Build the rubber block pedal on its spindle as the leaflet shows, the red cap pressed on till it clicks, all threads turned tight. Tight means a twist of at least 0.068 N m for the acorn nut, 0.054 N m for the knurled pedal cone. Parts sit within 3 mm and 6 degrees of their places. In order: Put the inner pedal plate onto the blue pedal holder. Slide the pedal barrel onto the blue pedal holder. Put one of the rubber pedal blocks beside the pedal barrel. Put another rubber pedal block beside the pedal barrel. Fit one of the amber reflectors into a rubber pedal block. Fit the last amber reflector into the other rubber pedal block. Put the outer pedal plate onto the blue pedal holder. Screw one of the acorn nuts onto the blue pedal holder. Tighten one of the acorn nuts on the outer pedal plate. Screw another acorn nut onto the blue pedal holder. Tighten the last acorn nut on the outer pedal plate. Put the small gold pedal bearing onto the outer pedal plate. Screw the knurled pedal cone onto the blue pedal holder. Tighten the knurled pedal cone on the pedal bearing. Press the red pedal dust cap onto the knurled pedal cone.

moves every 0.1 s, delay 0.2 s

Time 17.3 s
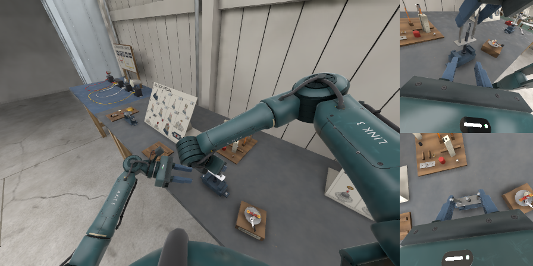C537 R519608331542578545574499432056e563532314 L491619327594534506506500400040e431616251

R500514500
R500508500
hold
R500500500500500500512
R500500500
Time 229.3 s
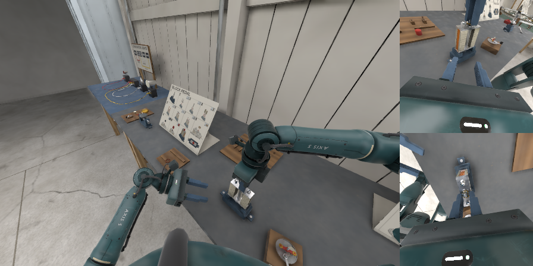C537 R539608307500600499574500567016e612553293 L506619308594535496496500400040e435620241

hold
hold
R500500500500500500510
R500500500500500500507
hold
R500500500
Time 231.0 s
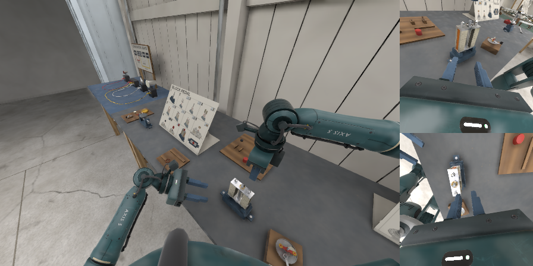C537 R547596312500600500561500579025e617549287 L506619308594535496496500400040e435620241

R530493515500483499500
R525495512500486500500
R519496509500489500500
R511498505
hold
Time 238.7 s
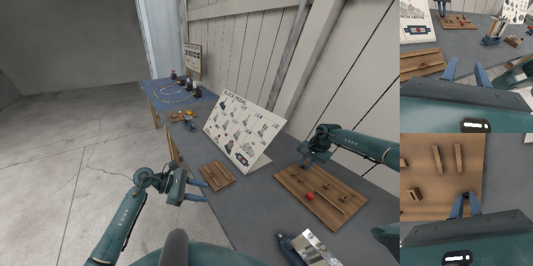C537 R629637351500600500442500581015e621558281 L506619308594535496496500400040e435620241

hold
R500485500 L499500501
R499470500 L498500503
R497461499502499499500 L497500505
R493462497503498498500 L496500505500499500500
R486465494506494496500 L496500505
R480470491509490493500 L496500505
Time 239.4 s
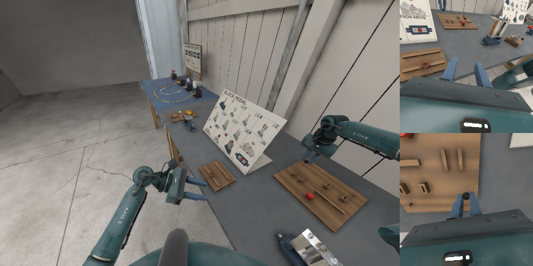C537 R628627351501600501441500581015e623555278 L505619310594535496496500400040e435620242

R476474489511488492500 L497500506
R474476488511488492500 L497500506
R472477488511488492500 L496500506500499500500
R471477488511488492500 L496501506
R469476488511488492500 L496501506
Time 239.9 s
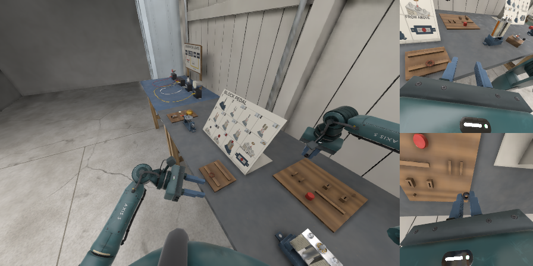C537 R618611346511598518428495569015e630549265 L503619312594535497497500400040e434619244

R467477489511489492500 L497500506
R466480490511489492500 L497500505
R466483492511488493500 L496500505500499500500
R464486493509486494500 L496500505
R463489494505485495500 L496500506
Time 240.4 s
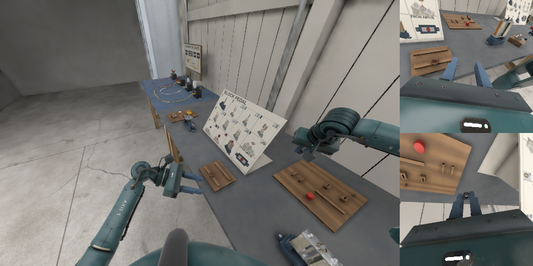C537 R601599340520589541415495552015e633547256 L501619316594535498498500400040e434619246

R462492495502483496500 L497501506
R462495496500482497500 L497501506
R463497497499482497500 L497500506500499500500
R464499499498482497500 L496500506
R465500499498482497500e494501519 L496501505
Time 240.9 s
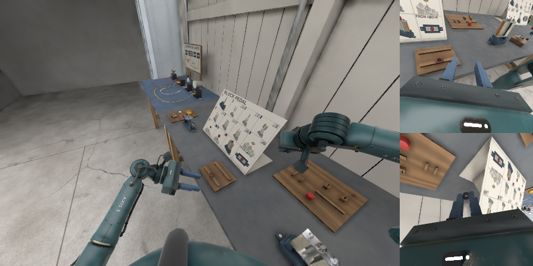C537 R580593337512583554402500522015e632547260 L499619319594534499499500400040e433618248

R467501499498482498500e493498518 L496500505
R467501498496483498500e490501521 L496500505
R468501497493484497500e487502526 L496500506500499500500
R468502496490485496500e484501530 L497500506
R468501497490485496500 L497500506
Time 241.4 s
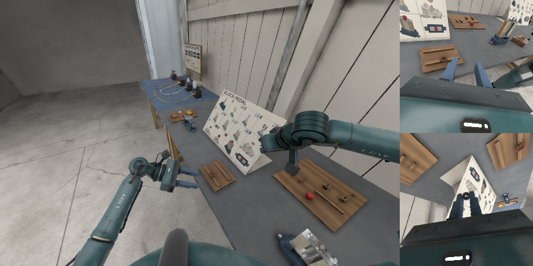C537 R562594336499586551401505489015e628548270 L497619322594534500500500400040e432617250

R469501497490485496500 L497500505
R469501496490485496500 L496501505
R470501496490485495500 L496501506500499500500
R471500496491485495500 L496500506
R473501496491485496500 L497500506
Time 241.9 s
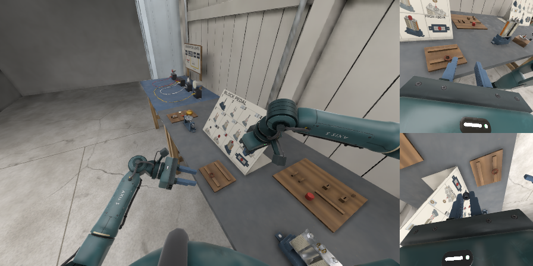C537 R545595334494594533408508461015e618549286 L495620325594534500500500400040e432616252

R476501496490485496500 L497500505
R478501497490485496500 L497500505
R478500497490485496500 L496500506500499500500e502500503
R478500496490485496500e474495519 L496500506
R478500496491486496500 L497500505
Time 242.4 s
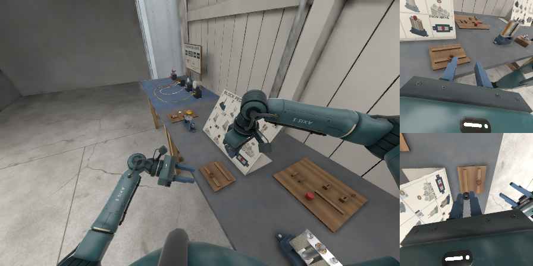C537 R533595333495599516422506438015e606548298 L494620327594534501501500400040e431615254

R482500498493488497500 L497500505
R487500498494491497500 L498500504
R493500499
hold
R501500500500500500500 L500500500
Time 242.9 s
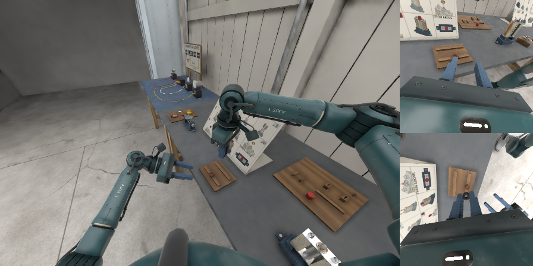C537 R523594331500600499439499421015e594546306 L492619330594534502502500400040e431614256

R501500500
B499500499
B492497493
B481493481
B467489466
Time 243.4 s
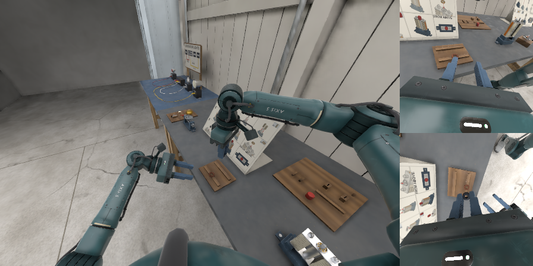C537 R522594331500600499439499421015e593546307 L492619330594534502502500400040e431614256

B455486454
B446484446
B442482442
B441482441
B443483442
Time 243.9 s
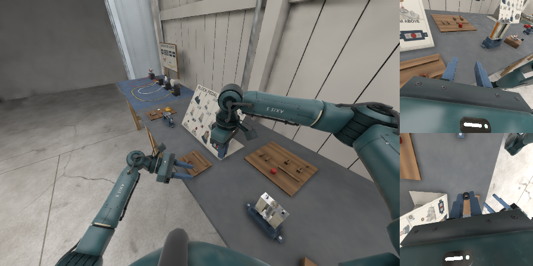C537 R522594331500600499439499421015e589546311 L492619330594534502502500400040e429614257

B450485449
B460488458
B472491471
B485495485
hold
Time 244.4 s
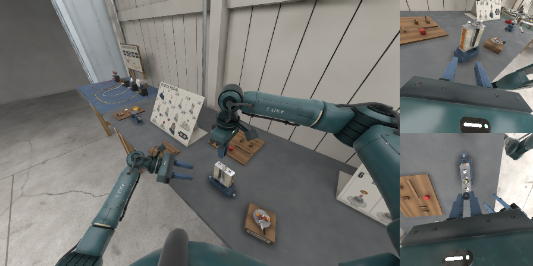C537 R522594331499600500439499421015e591546310 L492618330594534502502500400040e430614257

hold
hold
hold
hold
hold
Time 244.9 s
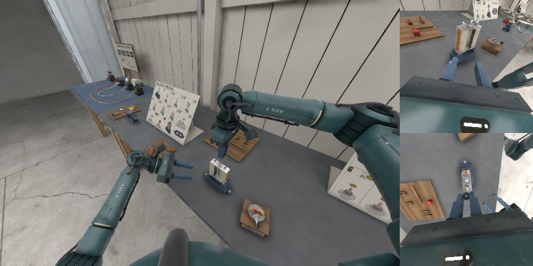C537 R522594331500600499439499421015e593546307 L492619330594534502502500400040e432614256

R500501500 Le501494499
R499508501
R498515502500499500500
R498518502
R499514502
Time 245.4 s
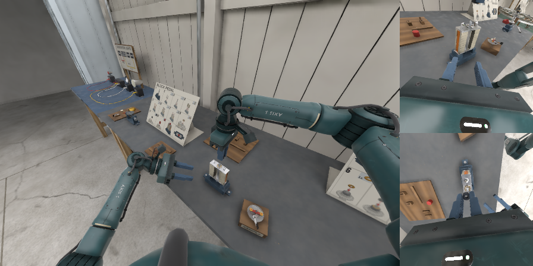C537 R522598331500600499439499421015e593547307 L492620330594534502502500400040e432614256

R500509500
hold
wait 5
R499499501
hold
hold
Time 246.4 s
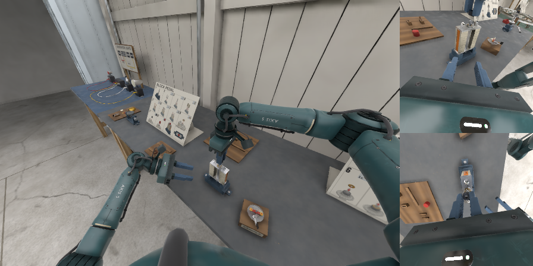C537 R522603332500600499440499420015e592550307 L492620330594534502502500400040e432614256

hold
R500501500
R499503500
R499504499
R498504499
R498504499500500501500
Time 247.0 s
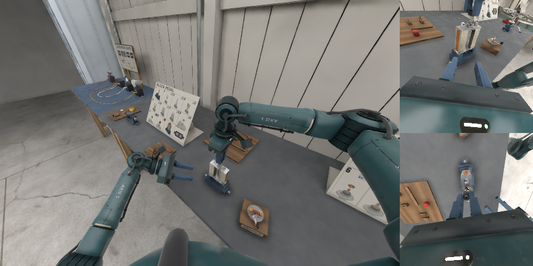C537 R521603332500600499440499420015e592550307 L492620330594534502502500400040e432614256

R499504500
R500504500
R500503500
R500503500
R500503500
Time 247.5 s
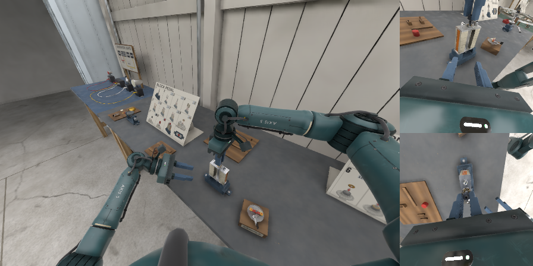C537 R521605332499600499440499420015e592551307 L492620330594534502502500400040e432614256

R500505500
R500500500
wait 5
R499500500
R498501500
hold
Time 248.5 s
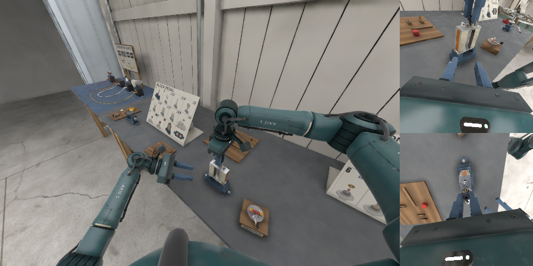C537 R521605332499600499440499420015e592551307 L492620330594534502502500400040e432614256

R499501500500499500500
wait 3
R500502501
hold
R499502501
hold
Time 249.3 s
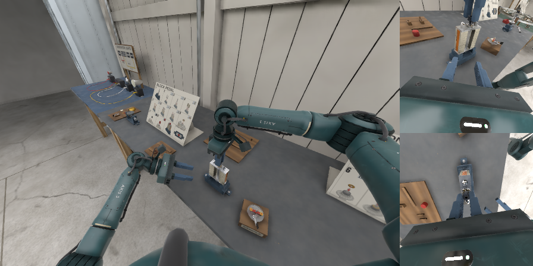C537 R521606332499600499440499420015e591551307 L492620330594534502502500400040e432614256

hold
R498502501
hold
R498502500
R499502500
hold
hold
R499503501
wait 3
R499499501
R499496501
R499496501
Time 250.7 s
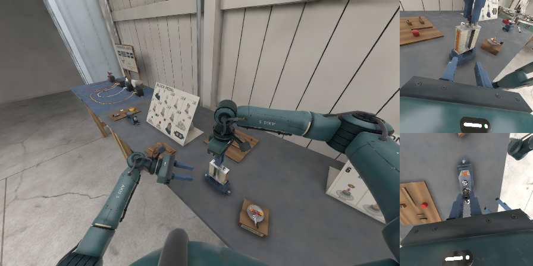C537 R521606332500600499440499420015e591551307 L492620330594534502502500400040e432614256

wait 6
R500500499
hold
hold
hold
R501501500
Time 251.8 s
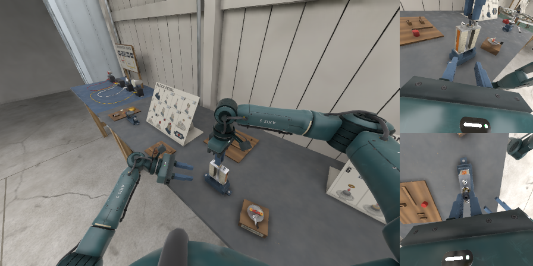C537 R521604332499600499440499420015e591551307 L492620330594534502502500400040e432614256

R502502500
R501503500
R500503500
R500503500
R500503500
R500504500
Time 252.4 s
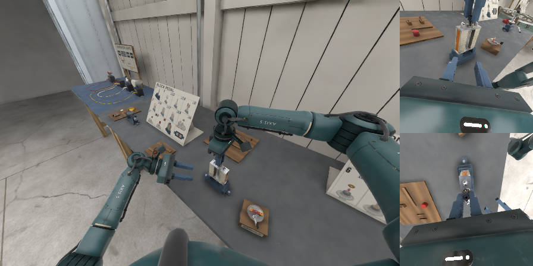C537 R521606332499600499440499420015e592551307 L492620330594534502502500400040e432614256

R500504500
R500503500
R500503500
hold
R500500500
hold
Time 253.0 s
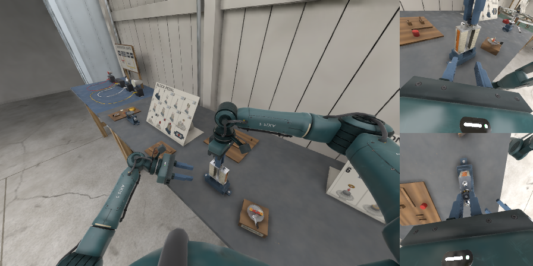C537 R521607331499600499440499420015e592552307 L492620330594534502502500400040e432614256

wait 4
R500500500500503500500
R500500500500514500500
R500500500500527500500
R500500500500541500500
R500500500500551500500
R500500500500555500500
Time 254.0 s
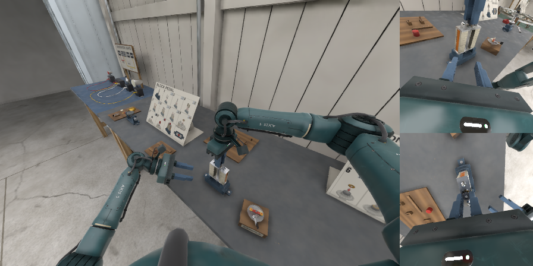C537 R521607331499600499430499429015e592553307 L492620330594534502502500400040e432614256

R500500500500555500500
R500500500500556500500
R500500500500556500500
R500500500500556500500e500500500
R499500500500556500500
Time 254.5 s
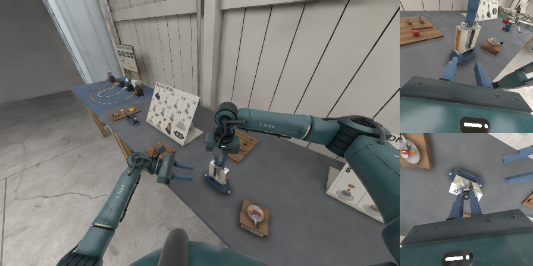C537 R521607331500600500403500524015e592554307 L492620330594534502502500400040e432614256

R499500500500556500500
R499500500500556501500
R499500500500556501500
R499500500500556501500
R499500500500556500500
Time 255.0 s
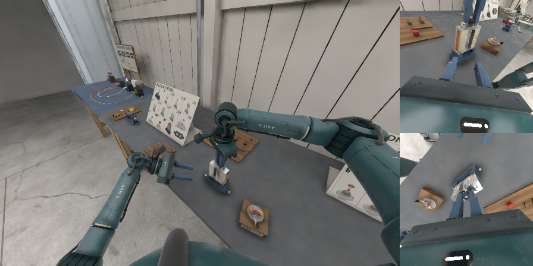C537 R521607331500600500470500595015e592555307 L492620330594534502502500400040e432614256

R499501501500555500500e500501500
R499501501500556501500
R499501501500556501500
R499501501500556501500
R499501501500556500500
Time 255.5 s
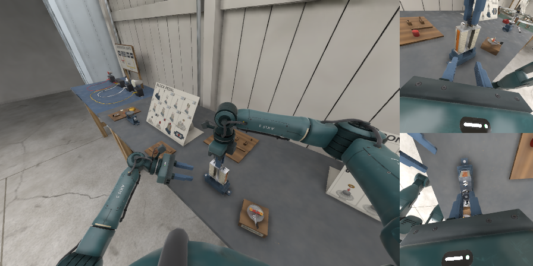C537 R521607331500600500565500576015e591557307 L492620330594534502502500400040e432614256

R499501501500556500500
R499501501500553501500
R500501501500541500500
R500501501500527500500e501498500
R500501501500520500500
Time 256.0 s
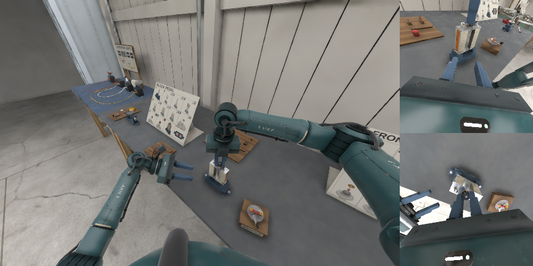C537 R521607331500600499600500495015e591559306 L492620330594534502502500400040e432614256

R500501501500519500500
R500501501500518500500
R500501501500521500500
R500501501500533500500
R500501501500547500500
